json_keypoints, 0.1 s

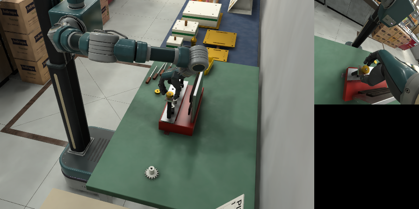R 541 -232 196, 1 -1 -100, -91 42 -1, 38, tips 15 21 124, 23 73 126, 7 73 125, -10 40 66, -21 39 59. Base. Camera 733 -1131 918, -20 74 -65, 96 27 1
{"arm": {"points": [540.2, -231.2, 316.3, 567.2, -244.2, 196.6, 514.8, -219.8, 196.0], "thumb": [14.8, 20.5, 124.1], "index": [23.4, 73.2, 125.5], "middle": [6.9, 73.4, 125.2], "ring": [-9.8, 40.1, 66.2], "little": [-21.4, 39.3, 59.4]}, "base": [0.0, 0.0, 0.000]}

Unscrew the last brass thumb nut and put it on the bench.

{"arm": {"points": [538.3, -231.3, 315.5, 556.3, -255.3, 195.8, 523.1, -208.0, 195.3], "thumb": [15.4, 20.1, 123.8], "index": [23.4, 73.5, 125.5], "middle": [6.8, 73.9, 125.1], "ring": [-9.8, 40.0, 66.3], "little": [-21.2, 39.5, 59.5]}, "base": [0.1, 0.0, 0.000]}
